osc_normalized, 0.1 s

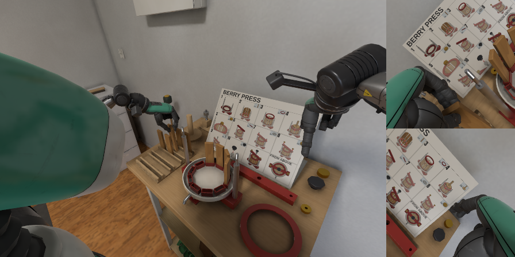R 559 -262 293, 0 0 -100, 100 -1 0, 96, tips 15 -12 123, 23 106 124, 6 106 125, -10 40 66, -21 39 60. L 576 181 209, 15 -9 -98, -80 58 -18, 5, tips 15 -36 123, 23 -57 125, 7 -57 125, -10 -40 59, -21 -40 54. Base. Camera 119 -205 580, 71 44 -54, 47 -88 -10

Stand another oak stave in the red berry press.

[0.000, 0.000, 0.000, 0.000, 0.000, 0.000, -1.00, 0.000, 0.000, 0.000, 0.000, 0.000, 0.000, 0.000, 0.000, 0.000, 0.000, 0.000, 0.000, 0.000, 0.000, 0.000, -0.054, -0.037, 0.057, -0.007, 0.005, -0.120, 1.00, 0.000, 0.000, 0.000, 0.000, 0.000, 0.000, 0.000, 0.000, 0.000, 0.000, 0.000, 0.000, 0.000, 0.000, 0.000, 0.000, 0.000, 0.000]
